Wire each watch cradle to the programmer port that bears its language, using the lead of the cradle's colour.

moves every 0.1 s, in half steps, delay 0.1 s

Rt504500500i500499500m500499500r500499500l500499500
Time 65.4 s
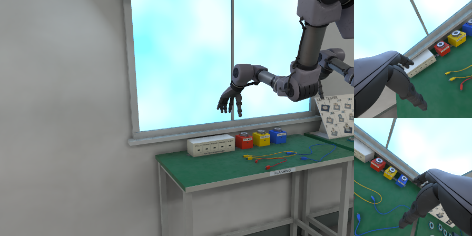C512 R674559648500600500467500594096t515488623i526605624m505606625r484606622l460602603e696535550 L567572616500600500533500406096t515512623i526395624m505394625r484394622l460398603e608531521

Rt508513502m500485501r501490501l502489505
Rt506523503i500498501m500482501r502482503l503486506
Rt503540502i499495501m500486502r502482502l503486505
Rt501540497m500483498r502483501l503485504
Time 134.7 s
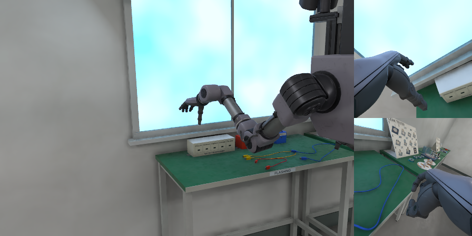C512 R694619613488594533579489561012t516527608i523565609m505544574r489540565l473537559e709616516 L520578637481591536542540419096t515512623i526395624m505394625r484394622l460398603e578584542

hold
Rt500505500 B500499501
Rt500505498i499495498m500500499r500500499l500500499 B500496510
Rt501512495i499488494m500500497r500500497l500500497 B500490525
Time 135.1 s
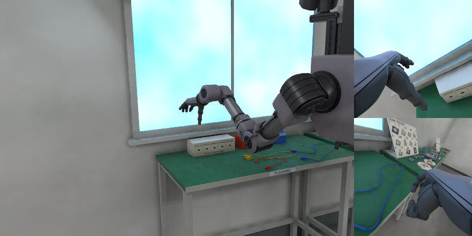C512 R694619613488594533579489561010t516528608i522562609m505544575r489540566l473537560e709616516 L520578637481591536542540419096t515512623i526395624m505394625r484394622l460398603e578584542

Rt500501500i500501500m500500499r500499500l500500499 B501483541
Rm500500501r500500501l500500501 B502477555
B502472567
B503470572
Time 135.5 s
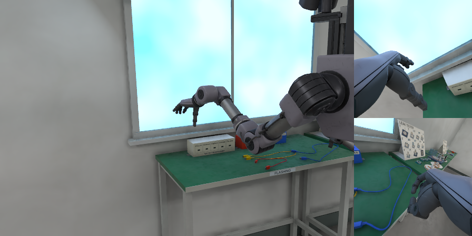C512 R686619621484594531572489569003t516533607i522560608m505544573r489539566l473537559e711616526 L511579626478591534550540424096t515512623i526395624m505394625r484394622l460398603e578584538

Ri500501501 B503470573
B503471569
B502475561
B501479550
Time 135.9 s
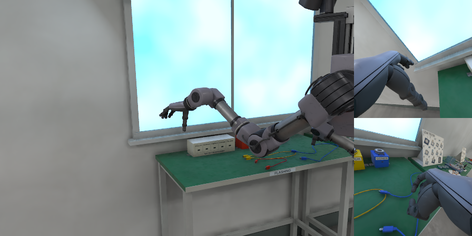C512 R669619634478594528556489582007t516531608i522563610m505544574r489540566l473537560e713616545 L496578603471591529565541436096t515512623i526395624m505394625r484394622l460398603e580584530

B501486534
B500493517
hold
hold
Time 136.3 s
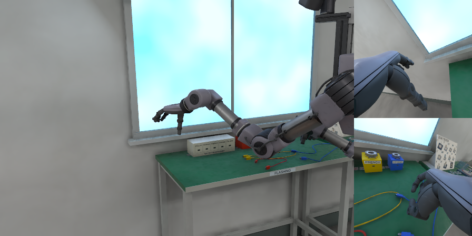C512 R659619639475594525547489588007t516531608i522563610m505544574r489540566l473537560e712616556 L491579590468591525572541443096t515512623i526395624m505394625r484394622l460398603e582584526

hold
hold
hold
hold
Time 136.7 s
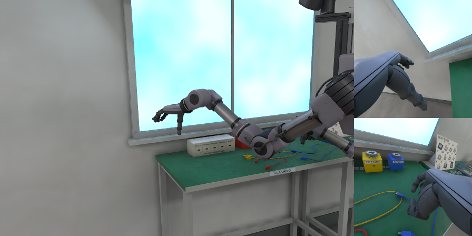C512 R659619639475594525547489588007t516531608i522563610m505544574r489540566l473537560e712616556 L491578590468591525572540443096t515512623i526395624m505394625r484394622l460398603e582584526

R501500503498504499500
R504500506499508497500
R506502513496514494500
R509508516495520492500
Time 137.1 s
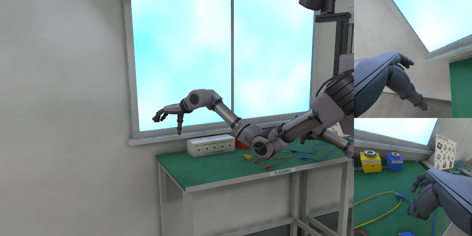C512 R659619640477594525549489586007t516531608i522563610m505544574r489540566l473537560e711616557 L491579590468591525572540443096t515512623i526395624m505394625r484394622l460398603e582584526

R513514522493526491500
R515522523491530490500
R515528523492528488500
R512528520494524489500
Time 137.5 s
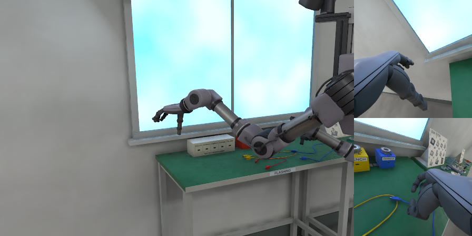C512 R662622644487596523563490577007t516531608i522563610m505544574r489540566l473537560e706617564 L491578590468591525572541443096t515512623i526395624m505394625r484394622l460398603e582584526

R509522514497518492500
R505516508497512497500
R503510503
hold
